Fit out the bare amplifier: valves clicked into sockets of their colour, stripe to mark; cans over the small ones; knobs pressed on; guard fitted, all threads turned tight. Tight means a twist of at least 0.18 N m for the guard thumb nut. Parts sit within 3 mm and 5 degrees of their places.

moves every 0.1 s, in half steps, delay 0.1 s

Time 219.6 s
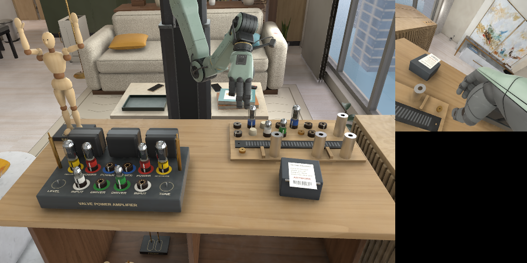C533 R538624493500600499476499403036t520529649i531583650m508584650r487548580e502625573

R611520566500498498500
R609522567
R609524567502498498500
R609526567
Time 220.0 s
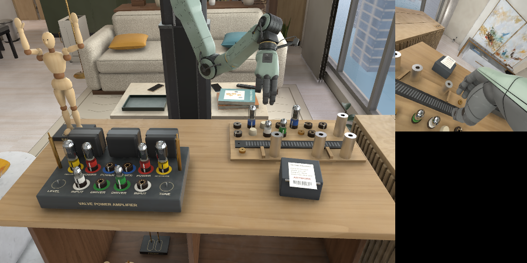C533 R563628507500600498477498403036t520529649i531583650m508584650r487548580e511624580

R606528565
R602530564502500500500
R593534561502502500500
R568536544504502499500
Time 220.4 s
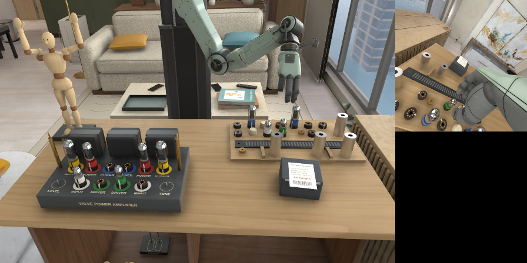C533 R586635521500600499477499403036t520529649i531583650m508584650r487548580e521621586

R538536525504502499500
R516522509
hold
hold
